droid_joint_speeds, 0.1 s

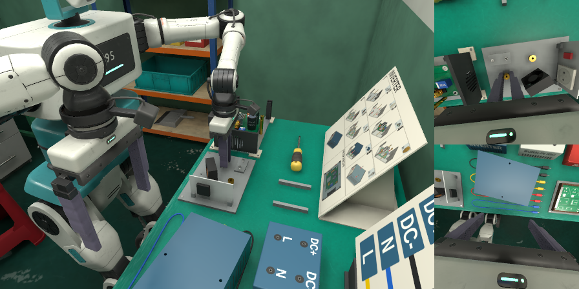R joints 120 65 -100 122 -70 98 -123, 356 -277 208, 0 0 -100, 0 -100 0, 128. L joints 93 36 -105 114 -93 77 81, 394 127 30, 0 0 -100, 6 -100 0, 17. Torso joints 324. Base. Camera 647 -531 579, -32 76 -57, 93 37 -3

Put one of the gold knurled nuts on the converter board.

[0.00, 0.00, 0.00, 0.00, 0.00, 0.00, 0.01, 0.00, 0.26, 0.20, 0.19, 0.15, 0.30, 0.24, -0.10, 0.93, 0.000, 0.000, 0.000, 0.00]
